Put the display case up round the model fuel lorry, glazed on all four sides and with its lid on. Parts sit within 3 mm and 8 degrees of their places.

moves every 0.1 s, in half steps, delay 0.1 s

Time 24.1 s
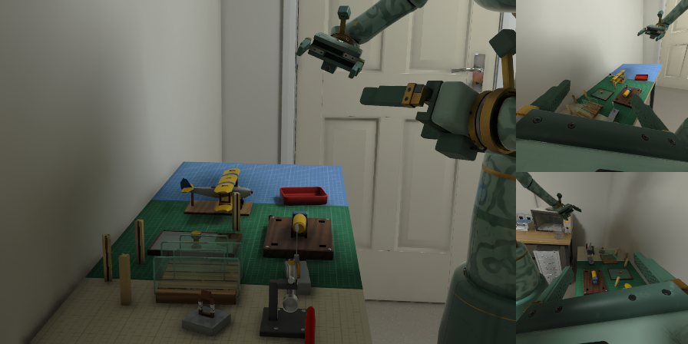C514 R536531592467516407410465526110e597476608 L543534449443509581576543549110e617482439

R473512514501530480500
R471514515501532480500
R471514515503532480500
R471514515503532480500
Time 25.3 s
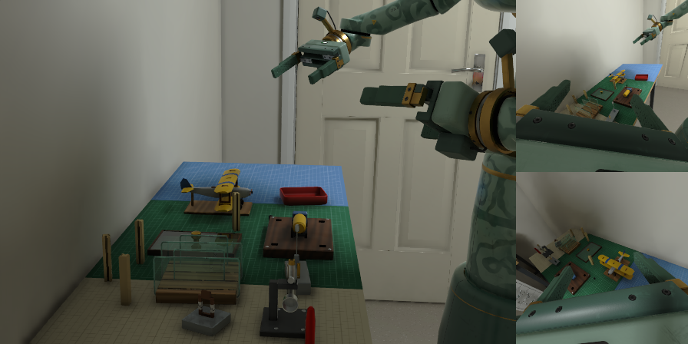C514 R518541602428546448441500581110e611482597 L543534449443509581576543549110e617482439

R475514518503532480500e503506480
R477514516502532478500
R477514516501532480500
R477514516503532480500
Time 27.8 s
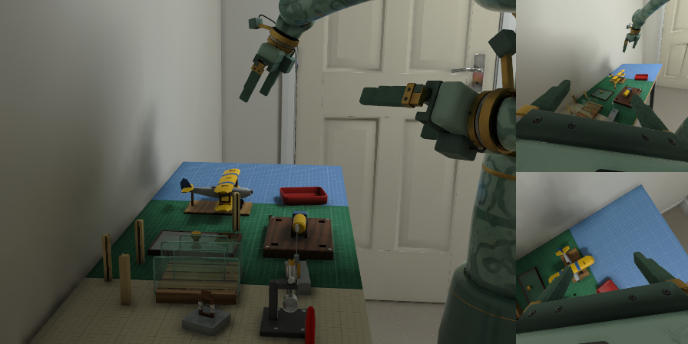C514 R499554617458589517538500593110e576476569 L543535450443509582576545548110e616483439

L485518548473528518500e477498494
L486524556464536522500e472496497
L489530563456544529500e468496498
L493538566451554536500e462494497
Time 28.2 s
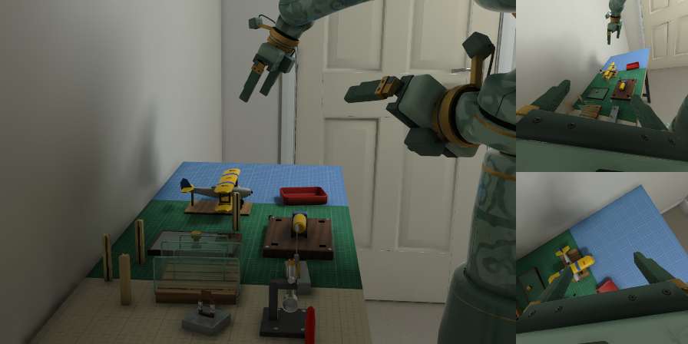C514 R499554617458589517538500593110e576476569 L539539461462523589576563516110e610482439

L495544564445562545500e458494497
L497548552442572551500e456492498
L499552540441582559500e454490498
L496554524442590565500e452488496
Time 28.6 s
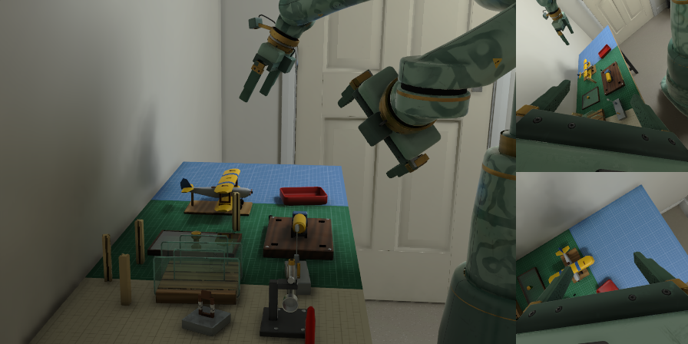C514 R499554617458589517538500593110e576476569 L538549474492552585542579455110e600480439

L493552507444598567500e454484496
L486550489443608569500e454482496
L476542474444614567500e456484494
L464534463446620564500e456482494
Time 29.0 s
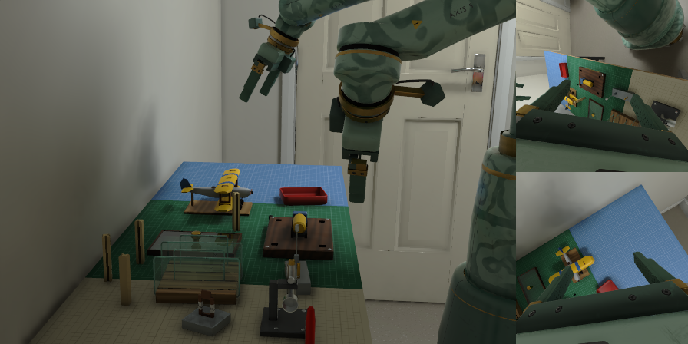C514 R499554617458589517538500593110e576476569 L536561475511584553458552426110e590476438

L455526458449622558500e458480495
L449516453451622550500e462480495
L443506454452620544500e467480494
L440498459453616538500e469482493
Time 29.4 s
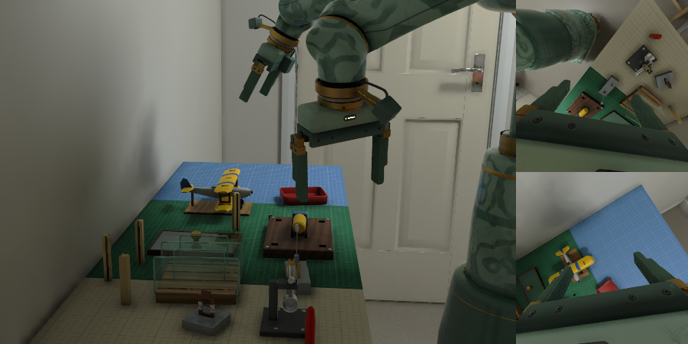C514 R499554617458589517538500593110e576476569 L527565467503599515403506475110e584473437

L443492466454606531500e473482493
L448488473457598525500e477484494
L453486480460588519500e481484495
L462486485465574514500e485488493
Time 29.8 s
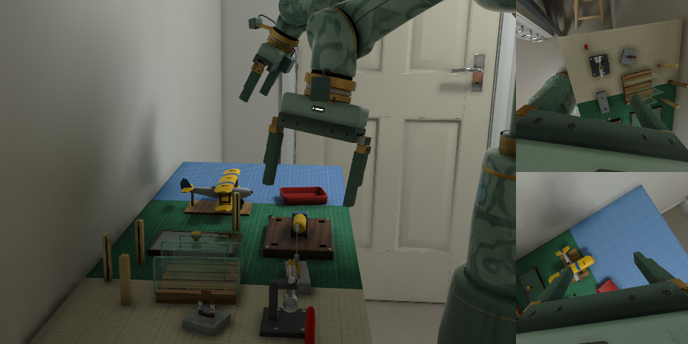C514 R499554617458589517538500593110e576476569 L514564459476596487422489561110e577469435

L470488489472560511500e487490494
L479490492478544508500
L487494496485528505500
L494496499493514503500
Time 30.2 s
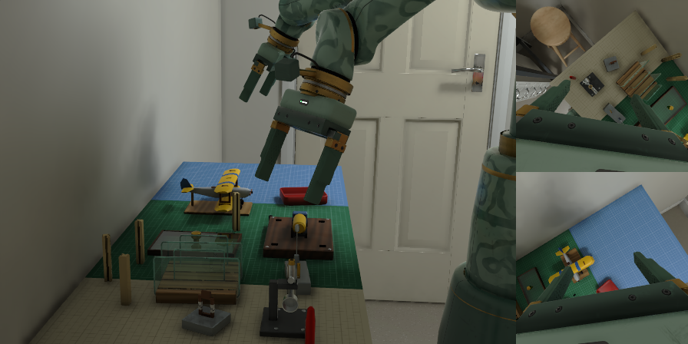C514 R499554617458589517538500593110e576476569 L508562458463591481451498587110e575467434

hold
L500500498
hold
hold
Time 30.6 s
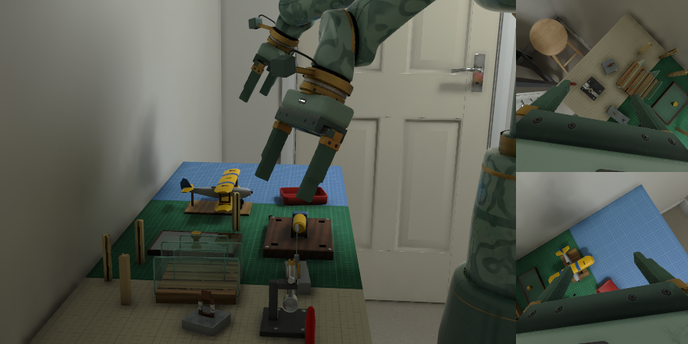C514 R499554617458589517538500593110e576476569 L507562457460590481457500590110e575467434

B501501499
B505503495
B511505489
B517508483
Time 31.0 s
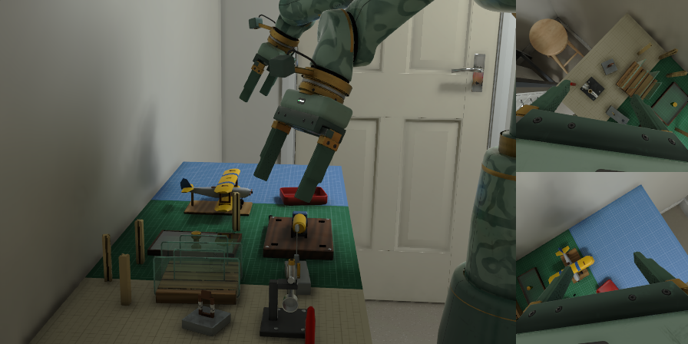C514 R499554617458589517538500592110e575476569 L506561458460590481457500590110e571467434

B522511479
B524512476
B525512475
B525512475
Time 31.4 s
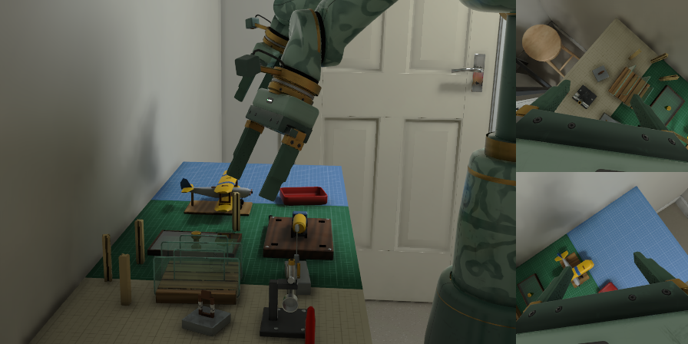C514 R496554619459589520544500590110e569476566 L493562460459590484463500593110e556467432

B522511478
B518509482
B513506487
L504498500 B507503493
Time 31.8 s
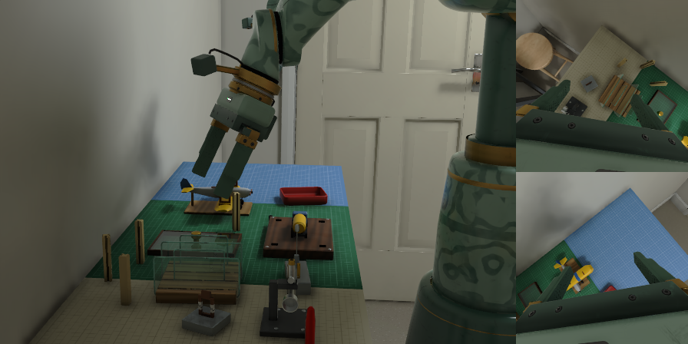C514 R494554622461589522549500587110e565476565 L482562463458590486468500595110e546467431

hold
hold
hold
hold
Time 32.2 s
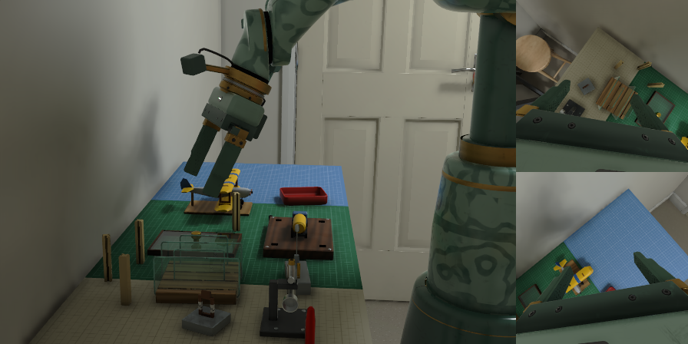C514 R494554623461589523550500586110e563476565 L480562464458590487470500595110e543467431

hold
hold
R502498500e498506494 L502498500e500504492
R502496500e498514488 L502496500e498512484
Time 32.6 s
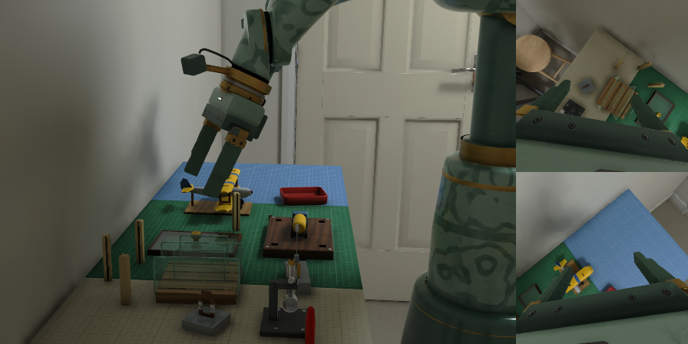C514 R494554623461589523550500586110e564476565 L480562463458590487469500595110e543467431

Re496524484 Le499520478
Re497528482 Le499522476
R500500500e496528484 L500502500e499522478
R500500500e496524488 Le498520484
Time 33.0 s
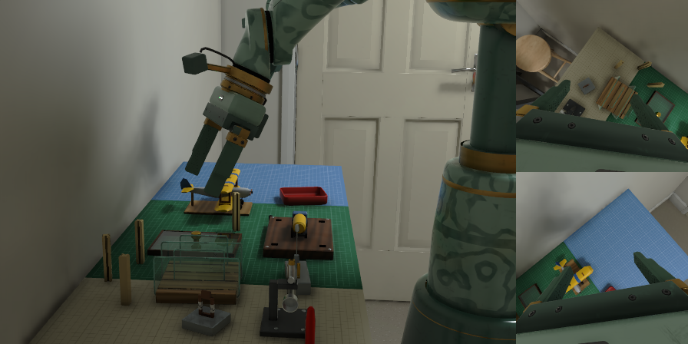C514 R494554623461589523550500586110e563482561 L480561463458590487470500595110e543471426

R500500500e498514492
hold
hold
hold
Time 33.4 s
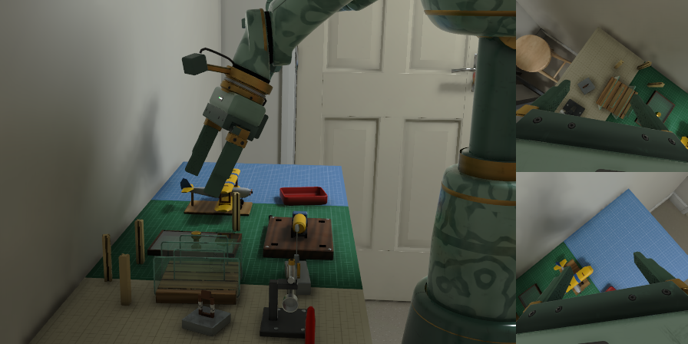C514 R494554623461589523550500586110e563483560 L480561464458590487470500595110e543473424

hold
hold
hold
Re498506496 Le498506496
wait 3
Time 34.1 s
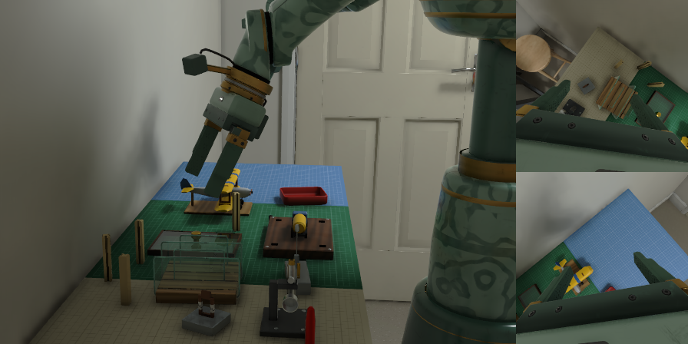C514 R494554623461589523550500586110e562484559 L480562464458590487470500595110e543474424

hold
hold
hold
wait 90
R500498502502498500500
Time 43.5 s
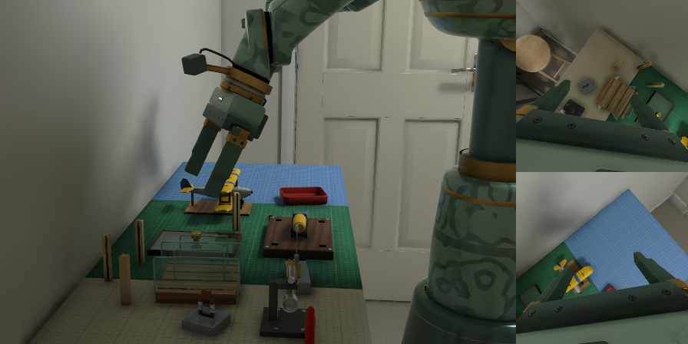C514 R494554623461589523550500586110e562484559 L480562464458590487470500595110e543474424

R500496502504494498500
R498494506506488498500
R494492508510482496500
R492490510514476496500
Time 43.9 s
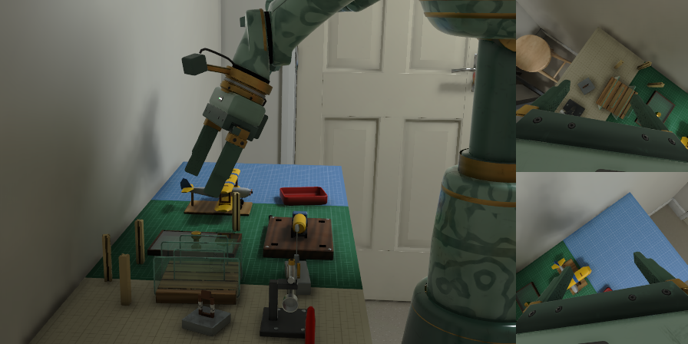C514 R493553624460589524543495590110e563485560 L480562464458590487470500595110e543474424

R492486510518472495500e504504506
R490484512522466493500e502502506
R488482512524460491500e504504510
R486482514528454489500e508504514
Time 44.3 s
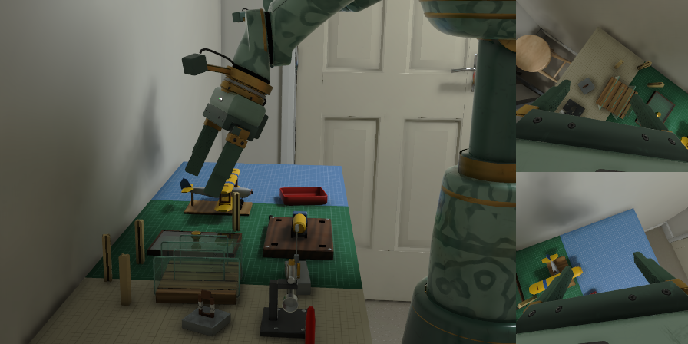C514 R491550626459587527519479596110e564485562 L480562464458590487470500595110e543474424

R484480514532450489500e510506516
R482478513534444487500e509504518
R484478512538440485500e511506520
R482478509543436481500e511506520
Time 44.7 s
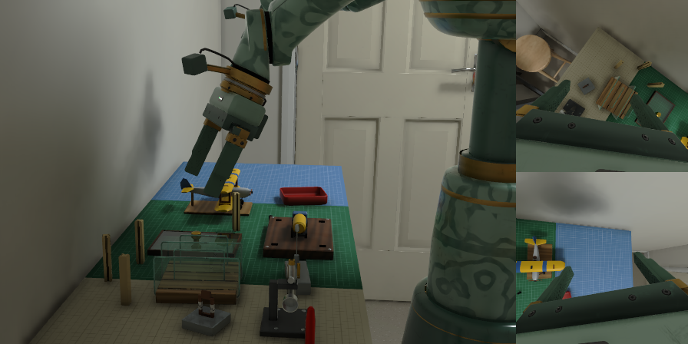C514 R487546629455584531477456587110e566486566 L480562464458590487470500595110e543474424

R480478505545432479500e511506522
R480478503547428477500e513506522
R482480501549426475500e515506524
R482482495551422474500e515506524
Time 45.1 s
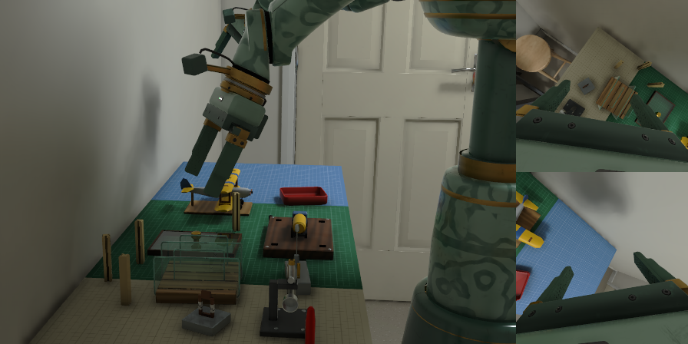C514 R483541630452581534432441544110e568488571 L480562464458590487470500595110e543474424

R480482491555418472500e517504525
R484488488557418470500e517504527
R486492486557416470500e517504527
R488494488557416468500e515502528
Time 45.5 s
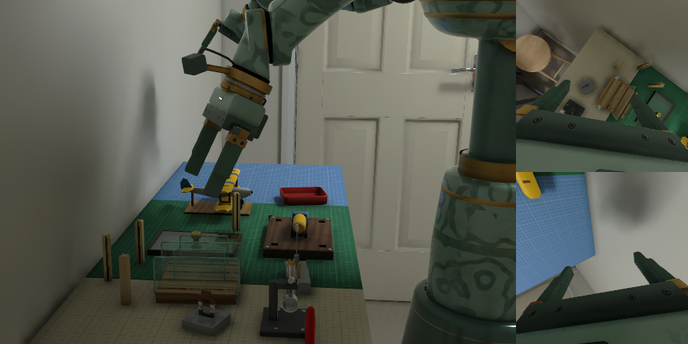C514 R479538628447578535415455472110e572489576 L480562464458590487470500595110e543474424

R490496490555418468500e511500528
R492498492553418468500e509498530
R494500492553418468500e509498530
R498502494555418466500e509496530
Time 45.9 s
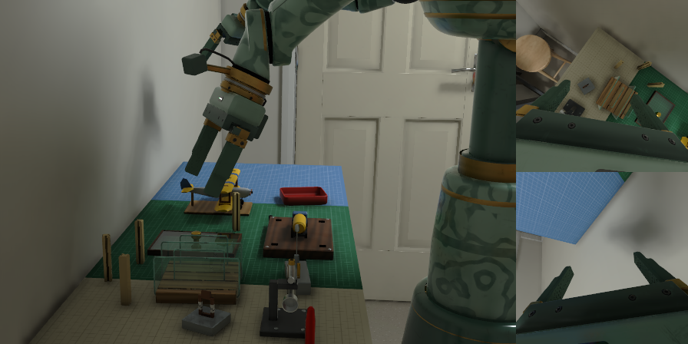C514 R477538626445577533440491421110e574488581 L480562464458590487470500595110e543474424

R500504492555418466500e509496528
R502506492553418468500e509496528
R504508492553418468500e511496528
R508510492553420468500e509494528
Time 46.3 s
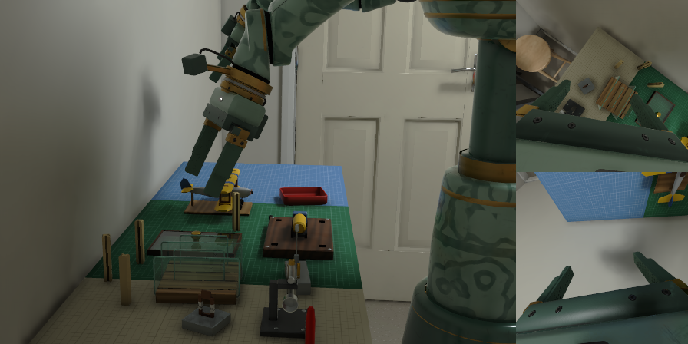C514 R477539624445578529507539408110e576487589 L480562464458590487470500595110e543474424

R510512492551420468500e509494528
R512514492549420467500e509494526
R514516492547422469500e509494526
R518518495547424469500e511492526
